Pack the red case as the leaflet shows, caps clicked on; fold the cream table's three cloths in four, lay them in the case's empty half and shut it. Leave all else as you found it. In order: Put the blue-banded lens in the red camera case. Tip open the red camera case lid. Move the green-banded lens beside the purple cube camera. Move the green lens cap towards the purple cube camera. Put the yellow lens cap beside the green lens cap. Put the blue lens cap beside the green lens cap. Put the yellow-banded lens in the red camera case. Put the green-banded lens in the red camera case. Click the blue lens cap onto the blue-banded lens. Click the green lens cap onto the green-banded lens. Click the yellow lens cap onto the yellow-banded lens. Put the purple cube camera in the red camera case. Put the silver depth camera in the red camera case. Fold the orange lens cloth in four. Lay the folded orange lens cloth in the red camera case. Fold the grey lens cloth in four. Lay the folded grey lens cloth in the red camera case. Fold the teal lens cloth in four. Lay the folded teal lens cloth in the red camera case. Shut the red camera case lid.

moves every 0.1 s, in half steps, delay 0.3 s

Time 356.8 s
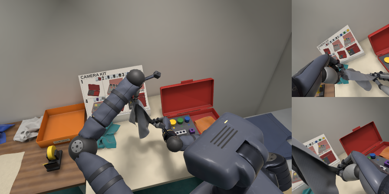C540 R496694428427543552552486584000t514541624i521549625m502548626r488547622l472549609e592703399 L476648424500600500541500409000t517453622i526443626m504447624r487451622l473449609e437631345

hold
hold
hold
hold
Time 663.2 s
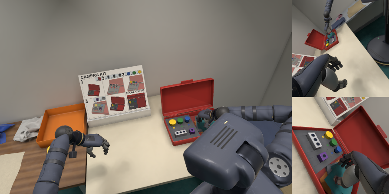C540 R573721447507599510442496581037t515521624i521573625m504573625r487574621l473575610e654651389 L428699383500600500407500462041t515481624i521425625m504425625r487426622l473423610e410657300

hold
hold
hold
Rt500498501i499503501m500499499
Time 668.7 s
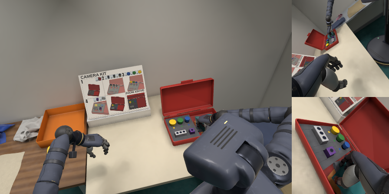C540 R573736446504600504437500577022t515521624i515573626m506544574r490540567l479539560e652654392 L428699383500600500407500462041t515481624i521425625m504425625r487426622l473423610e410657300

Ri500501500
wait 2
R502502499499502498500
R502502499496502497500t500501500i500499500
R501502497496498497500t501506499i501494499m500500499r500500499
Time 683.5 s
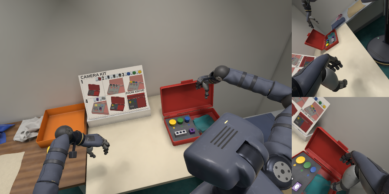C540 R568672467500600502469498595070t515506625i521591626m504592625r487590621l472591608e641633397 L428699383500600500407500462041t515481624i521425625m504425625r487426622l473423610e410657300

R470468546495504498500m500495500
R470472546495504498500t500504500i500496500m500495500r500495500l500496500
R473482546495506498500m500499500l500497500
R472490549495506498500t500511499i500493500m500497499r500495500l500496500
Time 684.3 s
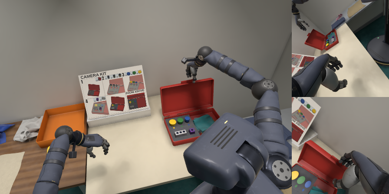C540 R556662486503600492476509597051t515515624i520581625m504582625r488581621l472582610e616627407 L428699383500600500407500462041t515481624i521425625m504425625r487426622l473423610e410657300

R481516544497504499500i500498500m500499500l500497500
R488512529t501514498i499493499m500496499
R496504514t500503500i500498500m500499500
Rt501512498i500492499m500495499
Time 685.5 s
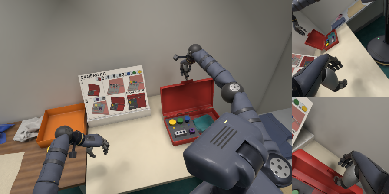C540 R549668500504599488479512597038t515520624i521573626m504574625r488575621l472577610e586633411 L428699383500600500407500462041t515481624i521425625m504425625r487426622l473423610e410657300

R501526493t500501500i500498500m500497500
R501524493m500495500r500497500l500497500
R502518495t499500501i500498500m500496500r500496500l500495500
R502512495m500496500r500496500
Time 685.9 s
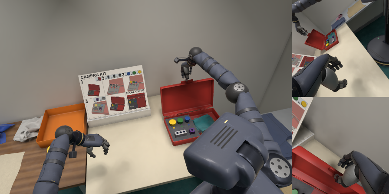C540 R550673499504599488479512597023t516530623i521566625m504569625r488570621l472572610e593635412 L428699383500600500407500462041t515481624i521425625m504425625r487426622l473423610e410657300

R501508497t500507499i500495499m500499500r500497500
Rt500501500i500499500m500499500
Rt501509498i500496499m500498500
Rt500497501i500502501m500500501
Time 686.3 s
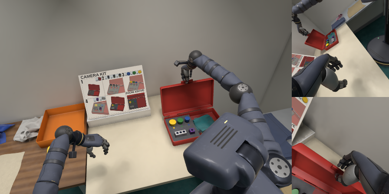C540 R551676498504599488479512597019t515530624i521564625m504565625r488566621l472567610e596636412 L428699383500600500407500462041t515481624i521425625m504425625r487426622l473423610e410657300

Rt501505499i500498500m500499500r500498500l500498500
Rt500496501i500501501m500499500
hold
Rm500499500
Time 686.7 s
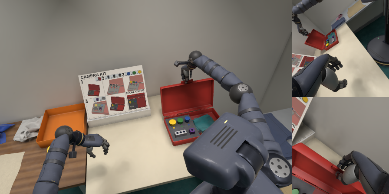C540 R551676498504599488479512597014t515534623i521562625m504564625r488564621l472566610e596636412 L428699383500600500407500462041t515481624i521425625m504425625r487426622l473423610e410657300

hold
hold
R502496492503500501500
R503494485505500502500
R507492478507500501500e548482492
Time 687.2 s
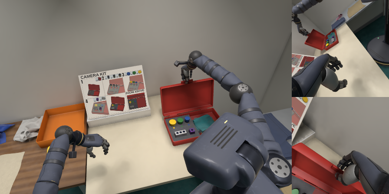C540 R551676498504599488479512597017t515531624i521563626m504563625r488563621l472565610e596636412 L428699383500600500407500462041t515481624i521425625m504425625r487426622l473423610e410657300

R508492473508500502500e553480490
R509492466508500502500
R508492464511500503500
R509492461513500502500
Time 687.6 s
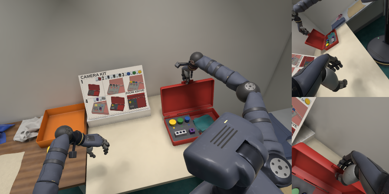C540 R551675494503600493479507597017t515531624i521563626m504563625r488563621l472565610e606633411 L428699383500600500407500462041t515481624i521425625m504425625r487426622l473423610e410657300

R510494459513500502500
R510496456511500503500
R510498456511500503500
R510498459514500504500e548494479
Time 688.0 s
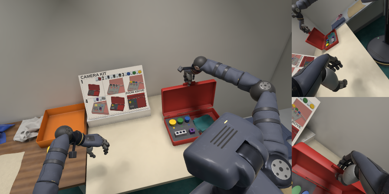C540 R553673486501600503479498598017t515531624i521563626m504563625r488563621l472565610e618630407 L428699383500600500407500462041t515481624i521425625m504425625r487426622l473423610e410657300

R510500459514500504500
R509502457511500503500
R509504457511498503500
R510506459513498502500
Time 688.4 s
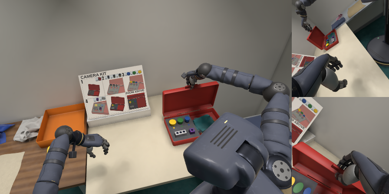C540 R555673478498599513479487597017t515531624i521563626m504563625r488563621l472565610e629630403 L428699383500600500407500462041t515481624i521425625m504425625r487426622l473423610e410657300

R510506459513500502500
R510508459513500502500
R510510459513500502500
R509512461511500503500e525508484
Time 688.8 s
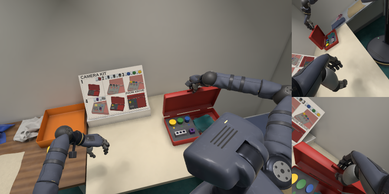C540 R557674470496598521479479595017t515531624i521563626m504563625r488563621l472565610e636632400 L428699383500600500407500462041t515481624i521425625m504425625r487426622l473423610e410657300

R508512464510500502500
R506512469510500502500
R506512474508500502500
R507510478507500501500
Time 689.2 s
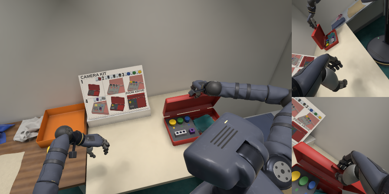C540 R559676461494595531479468593017t515531624i521563626m504563625r488563621l472565610e643634396 L428699383500600500407500462041t515481624i521425625m504425625r487426622l473423610e410657300

R504508482505500502500t500498500i500502500m500502500r500503500l500503500
R501510488505498502500t499497500
R501510493507498501500t499495500i500504500m500504500r500504500l500504500
R503510494507498501500t500495500i500504500m500504500r500504500l501504500
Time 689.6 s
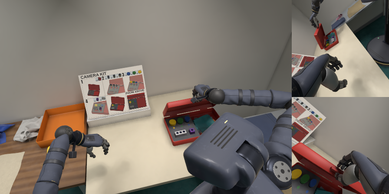C540 R560678456493593537480463591018t515530624i521563626m504564625r488564621l472566610e647637394 L428699383500600500407500462041t515481624i521425625m504425625r487426622l473423610e410657300

R502510492508496502500t500495500
R503508489508496502500t500494500i500505500m500505500r500505500l500505500
R504508486508496502500t500495500
R503510485507494501500t500494500i500505500m500505500r500505500l500505500
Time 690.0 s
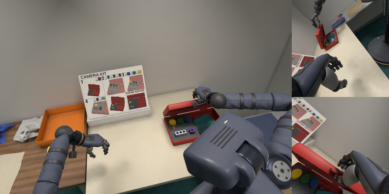C540 R560680455491591542478457588029t515523624i521568626m504568625r488569621l473571610e649640393 L428699383500600500407500462041t515481624i521425625m504425625r487426622l473423610e410657300

R502512483505492502500i500504500m500504500r500504500
R501514481504490503500t500496500i500504500m500504500r500504500l500504500
R503516480504488503500t500496499i500504500m500504500r500504500l500504500
R503518480505488502500i500504500m500503500l500504500
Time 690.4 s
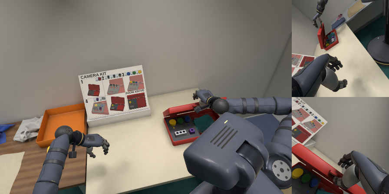C540 R561682451488588546475453585042t515516625i521573626m504574625r488574621l473576610e652643391 L428699383500600500407500462041t515481624i521425625m504425625r487426622l473423610e410657300

R503518480505488502500t501497499i500504500m500504500r500504500l500505499
R502520478504486503500t500498500i500504500m500504500r500504500
R502522478504486503500t500497500i500505500m500505500r500505500l500505500
R503522480505486502500r500504500l500503500
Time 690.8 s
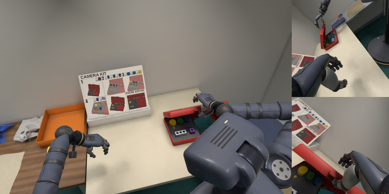C540 R561685448483586548470450581051t515511624i521578626m504578625r488578621l472580610e655646388 L428699383500600500407500462041t515481624i521425625m504425625r487426622l473423610e410657300

R501524481505486502500l500502500
R503524480505488502500
R504528478505488504500t500501501i500501500m500501500r500501500l500501500
R504528478505488504500t500502501
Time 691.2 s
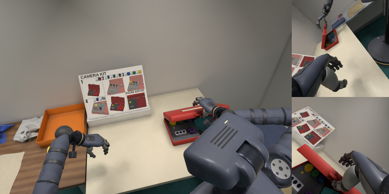C540 R561691443476584549461446575061t515507624i521583626m504583625r487583621l472585609e660651383 L428699383500600500407500462041t515481624i521425625m504425625r487426622l473423610e410657300

R505528479506488503500t500503501
R504528482507486505500t500504500
R502532483506486506500t499504500
R503532485505488504500t499504500
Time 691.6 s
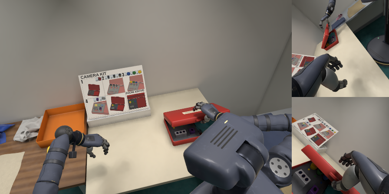C540 R562697438470581550456442569062t516506624i521584626m504584625r487584621l472586609e664654378 L428699383500600500407500462041t515481624i521425625m504425625r487426622l473423610e410657300

R503530485506490503500t499504500
R502518492504494503500t499504500
R501506497t499504500
Rt499504500
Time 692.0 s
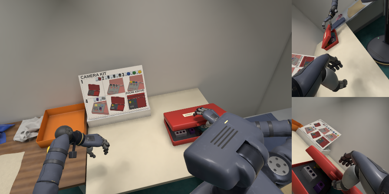C540 R562702435463578550453438562061t515508624i521584626m504584625r487584621l472586609e666656375 L428699383500600500407500462041t515481624i521425625m504425625r487426622l473423610e410657300

hold
R500500500t499504500
R501508497501498502500
R502518495504496503500
R502524492504494503500
R503526489505492504500
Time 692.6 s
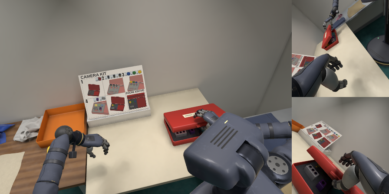C540 R562704434462577550452437561059t515509624i521584626m504584625r487584621l472586609e666657374 L428699383500600500407500462041t515481624i521425625m504425625r487426622l473423610e410657300

R503528489505494504500
R502526492505494504500
R502524495504494503500
R502522495504496503500t499502500
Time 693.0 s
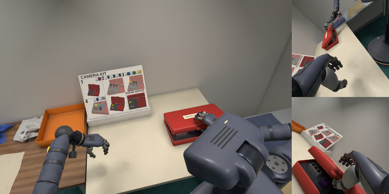C540 R563709432457575551451433557058t515510625i521584626m504584625r487584621l472586609e666658374 L428699383500600500407500462041t515481624i521425625m504425625r487426622l473423610e410657300

R502520495
R501518497
R501516497t499501500
R501514497
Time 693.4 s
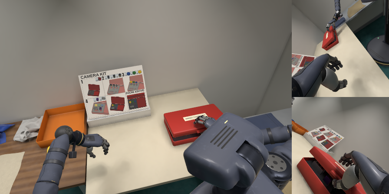C540 R563714430454572552451431553058t515510625i521584626m504584625r487584621l472586609e666659374 L428699383500600500407500462041t515481624i521425625m504425625r487426622l473423610e410657300

R502514499
R500514500501498502500
R500510500
R502510499t498502499
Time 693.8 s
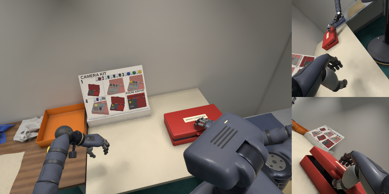C540 R563718430454572552451431553058t515510625i521584626m504584625r487584621l472586609e664660376 L428699383500600500407500462041t515481624i521425625m504425625r487426622l473423610e410657300

R502510499
R500510500
R500508500e499508498
R500506500e499510498
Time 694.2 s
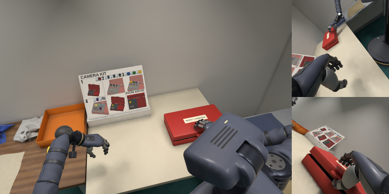C540 R563720429453571552452430552059t515510624i521584626m504584625r487584621l472586609e664660377 L428699383500600500407500462041t515481624i521425625m504425625r487426622l473423610e410657300

R502506499
R500506500t499502501
R500506500
R500506500
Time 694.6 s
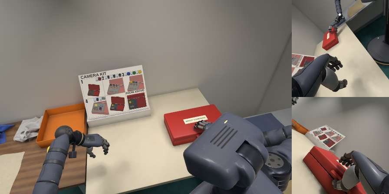C540 R563722429453571552452430552059t515509624i521584626m504584625r487584621l472586609e664662378 L428699383500600500407500462041t515481624i521425625m504425625r487426622l473423610e410657300

Rt499501500
hold
Rt501499500
hold
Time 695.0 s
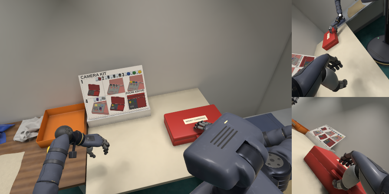C540 R563723429453571552452430552058t514510625i521584626m504584625r487584621l472586609e663662378 L428699383500600500407500462041t515481624i521425625m504425625r487426622l473423610e410657300

R502500499
R503502496
R501506493
R502508495
R501506497
R500506500
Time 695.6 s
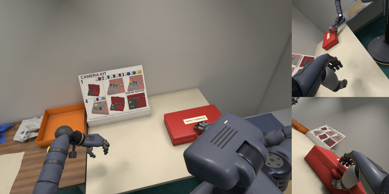C540 R563724429453571552451430552058t515510625i521584626m504584625r487584621l472586609e663662378 L428699383500600500407500462041t515481624i521425625m504425625r487426622l473423610e410657300

R500506500
R500506500
R500504500
R500504500
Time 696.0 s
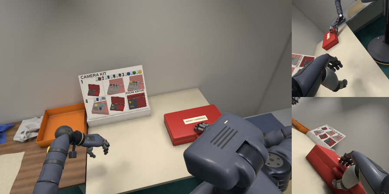C540 R563725428453571552451430552058t515510625i521584626m504584625r487584621l472586609e663663379 L428699383500600500407500462041t515481624i521425625m504425625r487426622l473423610e410657300

R500504500
Rm501500500
R500504500500500500500
hold
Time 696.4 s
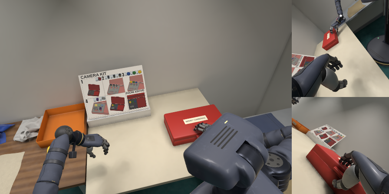C540 R564726428453571552452430552059t515510625i521585626m503584625r487584621l472586609e662663379 L428699383500600500407500462041t515481624i521425625m504425625r487426622l473423610e410657300

hold
R501490493i500499499
R502478483t500498500i500500499m500500501r500502500l500501500
R507470476499500498500m500501500
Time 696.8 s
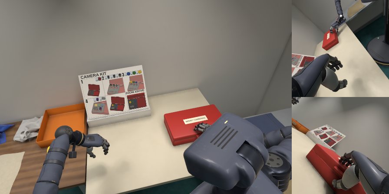C540 R564726428453571552452429552060t515510625i521585626m504585625r487584621l472586609e662663379 L428699383500600500407500462041t515481624i521425625m504425625r487426622l473423610e410657300

R513466473495496496500t500496500i500504501m500503500r500504500l501501500
R515458485492492493500i500503501
R514450501490490490500t500496500i500504501m500504500r500503500l501501500
R515448508489490488500t500497500i500503500r500503500l500502500
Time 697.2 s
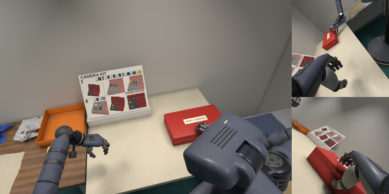C540 R565721424454573551450431553062t515508625i521586625m504586625r487586621l472587609e667660373 L428699383500600500407500462041t515481624i521425625m504425625r487426622l473423610e410657300

R515448508489492488500t500495500i500504500m500505500r500504500l500504499
R515454508490494490500i500503500r500504500l500505498
R515460508490496490500l500504498
R516464509490498490500t500496500i500504500m500504500r500504500l499506498
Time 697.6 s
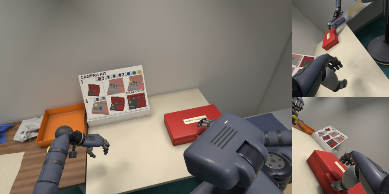C540 R569710424457580542441440554071t515504625i521590626m504590625r487591621l473590609e672657362 L428699383500600500407500462041t515481624i521425625m504425625r487426622l473423610e410657300

R516462509490498490500
R516462509489498488500r500503500l499505498e496452497
R516460509489496488500t500496500i500503500m500503500r500504500l500505498
R517458511489496488500m500503500r500503500
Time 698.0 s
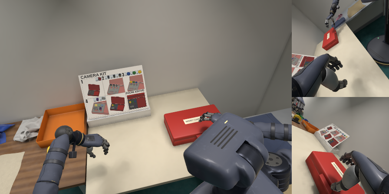C540 R572702426463586535435449557081t515499625i521595626m504595626r487595622l473594607e673651358 L428699383500600500407500462041t515481624i521425625m504425625r487426622l473423610e410657300

R515460510490496490500i500503500m500503500r500503500l500504498
R510470506493498490500
R506480503494498494500e493472499
Re496480497
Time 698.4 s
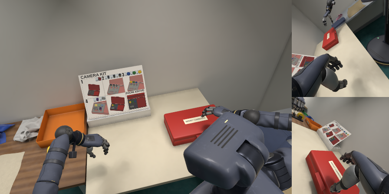C540 R576695428469591527430459559087t514495625i521598626m504598626r487599622l472598605e672642358 L428699383500600500407500462041t515481624i521425625m504425625r487426622l473423610e410656300

hold
hold
hold
hold
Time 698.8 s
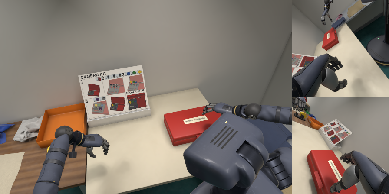C540 R577692428472593524428464559089t514495625i521599626m504599626r487600622l473598605e671635358 L428699383500600500407500462041t515481624i521425625m504425625r487426622l473423610e410657300

hold
hold
hold
hold
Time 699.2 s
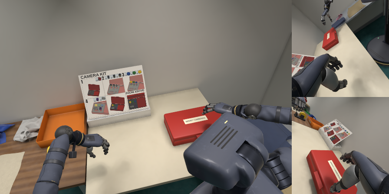C540 R577692428472593524428463559089t514495625i521599626m504599626r487600622l473598605e671635358 L428699383500600500407500462041t515481624i521425625m504425625r487426622l473423610e410657300

hold
hold
hold
hold
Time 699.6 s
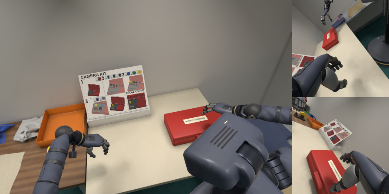C540 R577692428472593524428463559089t514495625i521599626m504599626r487600622l473598605e671635358 L428699383500600500407500462041t515481624i521425625m504425625r487426622l473423610e410657300

done
